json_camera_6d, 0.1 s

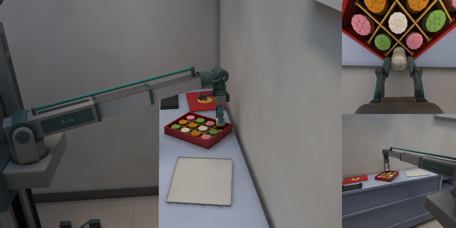R 243 19 1874, 6 90 44, -9 -43 90, 42. Base. Camera 938, -6 -90 -44
{"arm": {"position": [0.243, 0.019, 1.874], "rotation": [-0.994, 0.090, -0.054, -0.088, -0.432, 0.898], "gripper": 0.042}, "base": [0.000, 0.000, 0.000]}

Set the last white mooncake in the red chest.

{"arm": {"position": [0.243, 0.022, 1.875], "rotation": [-0.994, 0.090, -0.054, -0.088, -0.432, 0.897], "gripper": 0.041}, "base": [0.000, 0.000, 0.000]}
